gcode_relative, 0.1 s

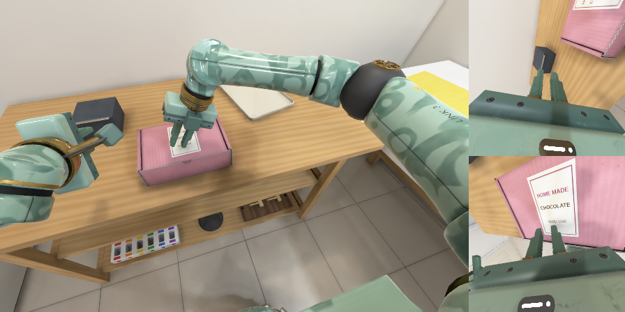R 564 11 100, 0 46 -89, 0 -89 -46, 18. L 534 170 191, 87 3 -49, -49 0 -87, 15. Base. Camera 193 -23 465, 60 -19 -78, -30 -96 0

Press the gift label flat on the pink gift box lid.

T1 G91 G1 X-0.7 Y-0.4 Z-4.3
